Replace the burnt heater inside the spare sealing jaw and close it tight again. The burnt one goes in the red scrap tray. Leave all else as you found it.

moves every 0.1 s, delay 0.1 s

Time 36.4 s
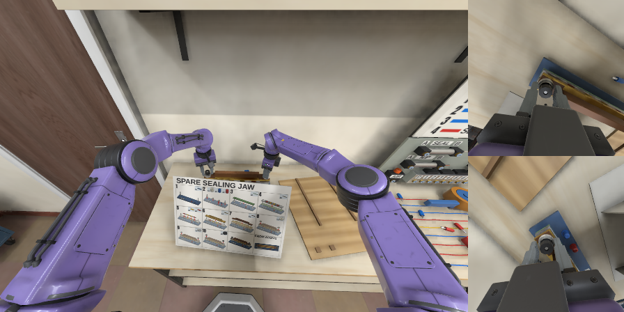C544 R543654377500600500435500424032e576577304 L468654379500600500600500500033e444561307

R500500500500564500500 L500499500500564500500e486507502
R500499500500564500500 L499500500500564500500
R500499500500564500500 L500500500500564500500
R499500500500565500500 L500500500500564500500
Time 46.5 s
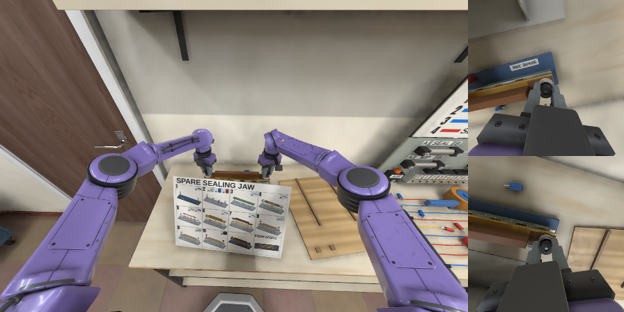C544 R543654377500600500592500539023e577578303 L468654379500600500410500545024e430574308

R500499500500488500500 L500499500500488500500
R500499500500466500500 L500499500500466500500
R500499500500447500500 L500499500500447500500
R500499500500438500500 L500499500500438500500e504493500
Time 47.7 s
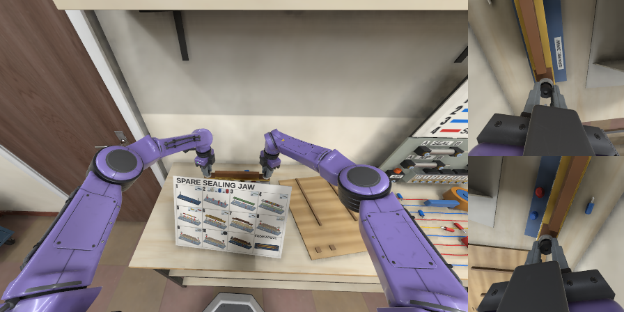C544 R542654377500600500437500578023e577577304 L468653379501600500482500402024e436567308

R501499501500436500500 L500499500500435501500
R501499501500436500500 L500499500500435500500e507494500
R500499501500435500500 L500499500500436500500
R500499501500435500500 L500499500500436500500
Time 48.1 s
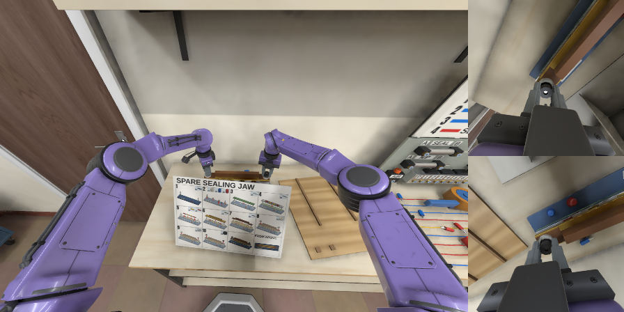C544 R543654377500600500400500509023e577577304 L468653379500600500559500419024e439564308

R500499501500435500500 L500499500500436500500
R500499501500436501500 L500499500500435500500
R500499501500436501500 L500499500500436500500
R499499501500436501500 L500499500500435500500
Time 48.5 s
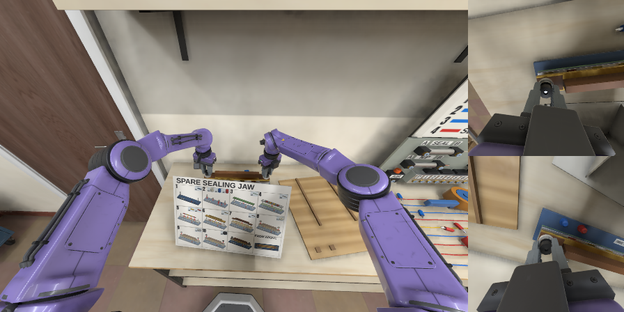C544 R543654377500600500432500427023e577576304 L468653379500600500600500497024e443561307

R499499501500435501500 L500499500500436500500
R499499501500435501500 L500499500500436500500
R499499501500435501500 L500499500500436500500e510498500
R499499501500436501500 L500499500500436500500
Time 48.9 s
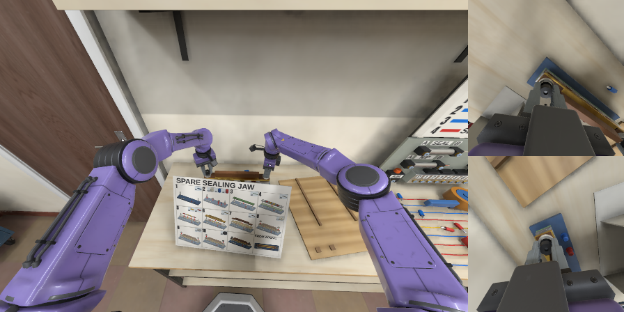C544 R543653377500600500496500400023e576576304 L467653379500600500578500562024e448560307

R499499500500436501500 L500499500500435500500
R499499500500436500500 L500499500500435500500
R499499500500435500500 L500499500500435500500
R499499500500435500500 L500499500500436500500
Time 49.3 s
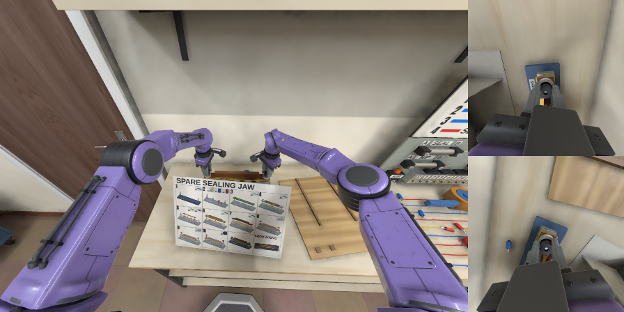C544 R543653377500600500569500427023e576576303 L467653378500600500509500600024e452559306

R499499500500447501500 L500499500500448500500
R499499500500469500500 L500499500500469500500
hold
hold
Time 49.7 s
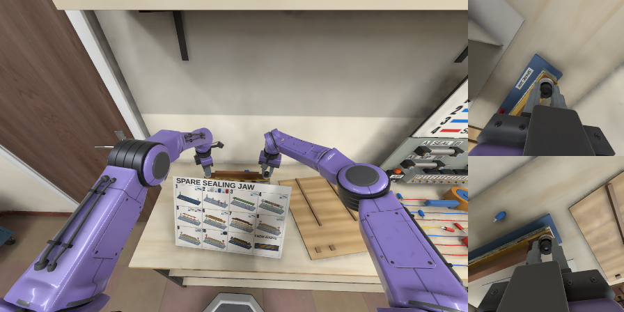C544 R543653377500600500597500477023e576576304 L467653378500600500453500588024e455559305

hold
R500499500500500500515 L500499500500500500514
R500499500500500500509 L500499500500500500509
hold
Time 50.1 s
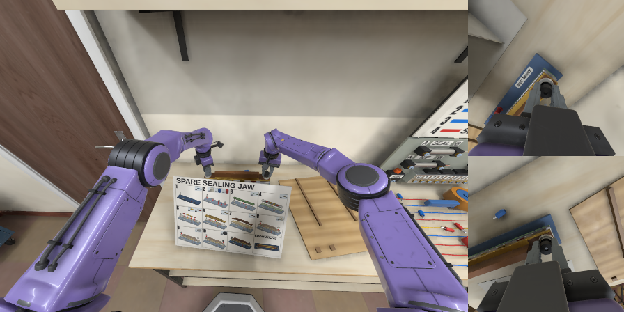C544 R543653377500600500597500477038e576576304 L468653379500600500453500588037e455559305

R500500499
hold
hold
R500500500500504500500 L500500499500504500500
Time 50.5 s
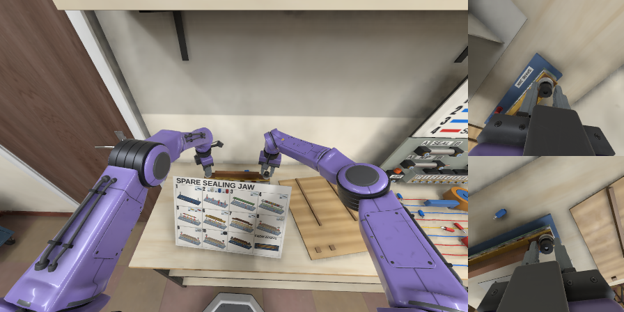C544 R543653377500600500597500477032e576576304 L468653379500600500453500588033e455559305

R500500500500522500500 L500500499500523500500
R500500500500544500500 L500500500500544500500
R500500500500559500500 L500500500500559500500
R500500500500564500500 L500500500500563500500
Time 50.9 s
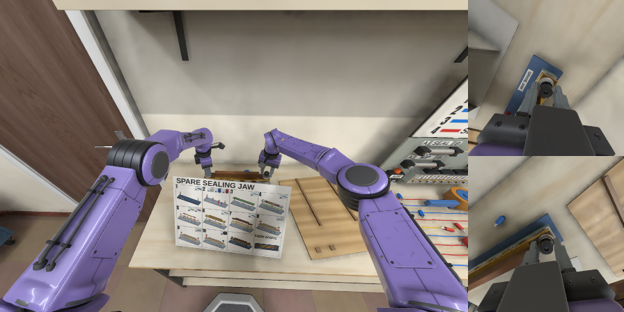C544 R543653377500600500584500446032e576576304 L468653379500600500485500599033e453559306

R500500500500564500500 L499500500500564500500e485502503
R500500500500564500500 L500500500500564500500
R500500500500564500500 L500500500500565500500
R500500499500565500500 L500500500500565500500
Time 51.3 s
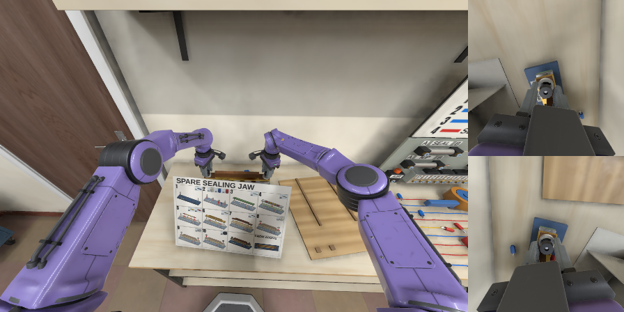C544 R543653377500600500520500402032e576577304 L468653379500600500561500579033e448560307

R500500499500565500500 L500500499499564500500
R500500500500564500500 L500500500499564500500
R499500500500564500500 L500500500500564500500
R499500500500564500500 L500500500500564500500e486506501
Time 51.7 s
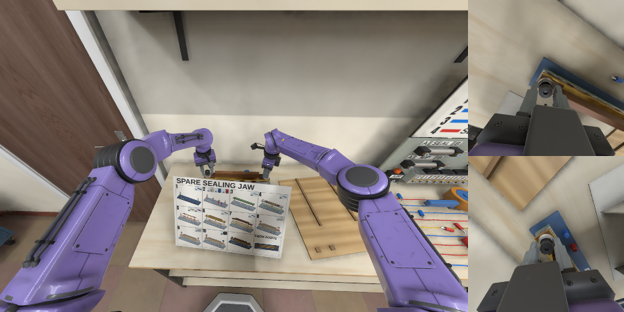C544 R543654377500600500443500418032e576577304 L468653379500600499599500510033e444562307

R500500499500565500500 L500499500500564500500
R500500500500565500500 L500500499500564500500
R500499500500564500500 L500500500500565500500
R500500500500564500500 L500500500500564500500
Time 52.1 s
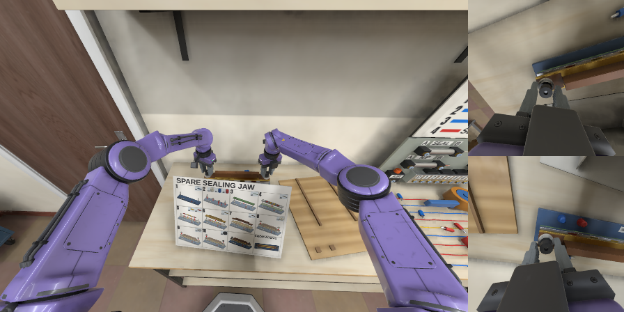C544 R543653377499600500401499485032e577577303 L468653378500600500576500435033e439564307

R500500499500564500500 L500500500500564500500
R500500500500565500500 L500500499500564500500
R500499500500565500500 L500500500500565500500e489510501
R501499500499565500500 L500500500500565500500
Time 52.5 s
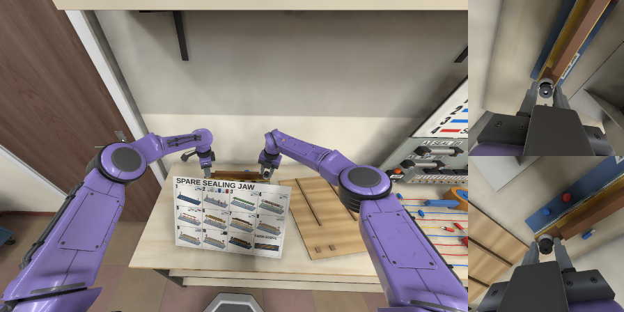C544 R542653377499600501427499569032e578577303 L468653378500600500496500400033e436566308

R501500500499564500500 L499500500500564500500
R500500500499564500500 L500500500500564500500
R500500500500564500500 L500500500500564500500
R500499499500564500500e500497501 L501500500500564500500
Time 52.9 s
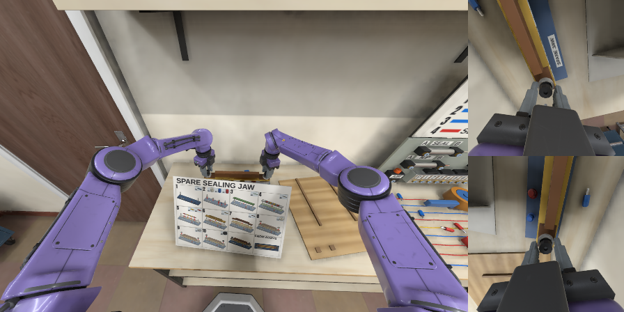C544 R543653377499600500489500599032e578578303 L468653378500600500432500427033e433569308

R500500500500564500500 L500500500500564500500e494510501
R500500500500565500500 L500500499500564500500
R500500500499565500500 L499500500500564500500
R500499500499561500500 L500499500500561500500
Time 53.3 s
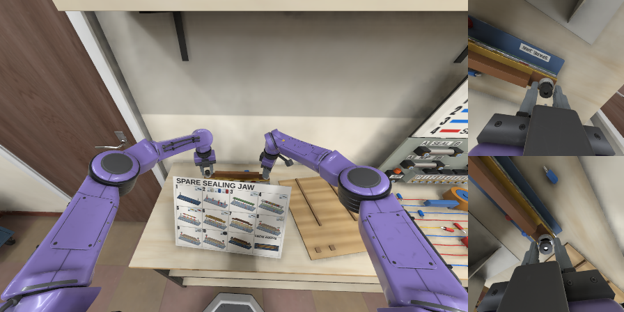C544 R543654377500600501564500576032e578578303 L468653378500600500400500498033e431572308

R500499499500542500500 L500500500500542500500
R500500499 L500500500500521500500
R500500500500505500500
hold
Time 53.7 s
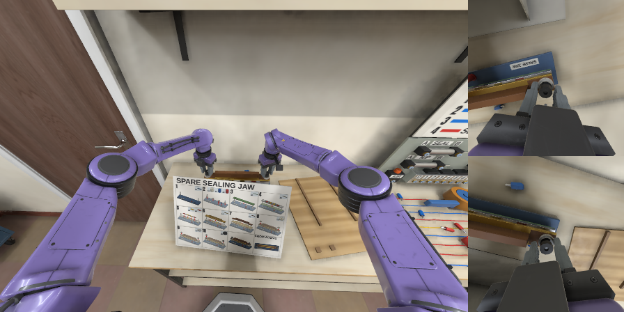C544 R543653377500600501592500539032e578578303 L467653379500600500410500545033e430573308

hold
R500500500500500500481 L500500499500499500481
hold
hold
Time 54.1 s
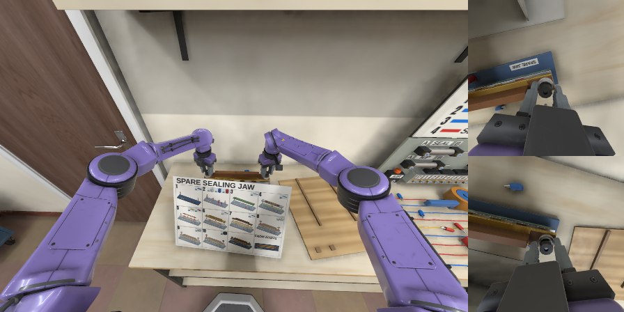C544 R542653377500600500592500538024e577578303 L468653378500600500410500544024e430573308

hold
R500500499500496500500 L500499500500497500500
R500500499500478500500 L500499500500478500500e500501500
R500500499500456500500 L500499500500456500500
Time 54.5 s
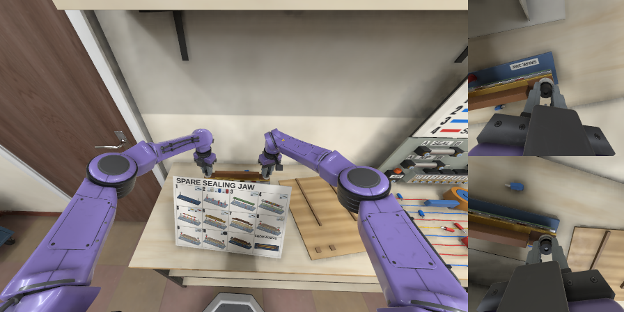C544 R542653377500600500589500546023e577578303 L468653378500600500407500537024e430573308

R500500499500441500500 L500499500500441500500
R501500499500436500500 L500499500500436500500
R501500500501436500500 L500499500500436500500
R501500500501436500500 L500499499500436500500
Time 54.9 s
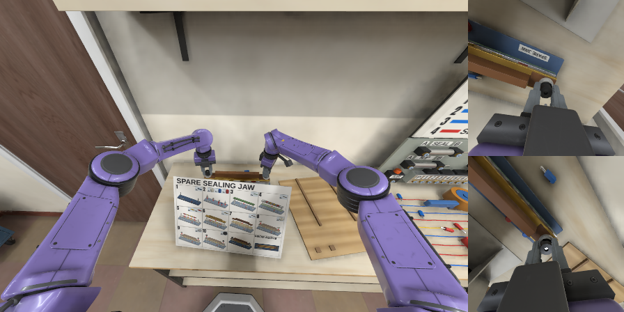C544 R542654377500600500533500594023e577578303 L468654379500600500407500463024e432571308

R501500500501436500500 L500499500500436500500e505492499
R501500500500435500500 L500499500500435500500
R501500501500435500500 L500499500500435500500
R501500501501435500500 L500499500500436500500
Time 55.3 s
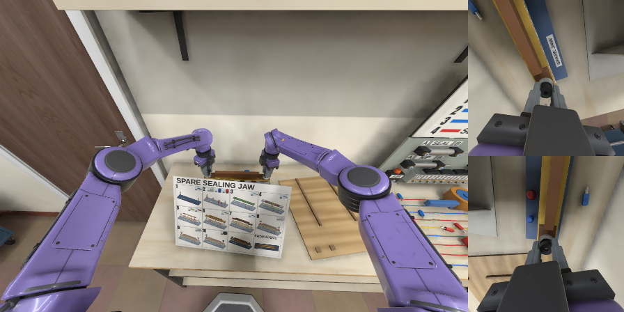C544 R542653377500600500454500589023e577577304 L468653379500600500463500407024e435568308

R501500501501436500500 L500499500500436500500
R501500501501436500500 L501499500500436501500e507493499
R501500501501436500500 L501499500500435501500
R501500502500435500500 L501499500500435500500
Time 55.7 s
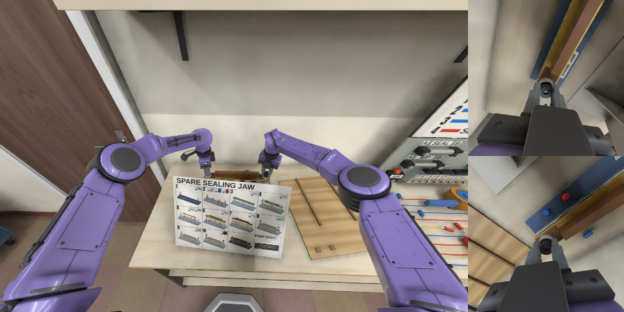C544 R543653377500600500402500519023e577577304 L468653379500600500550500414024e438565308

R500500502500435501500 L500499500500436500500
R500500502500435501500 L500499500500436500500
R500500502501436501500 L500499500500436500500
R500500502501436501500 L500499500500435500500
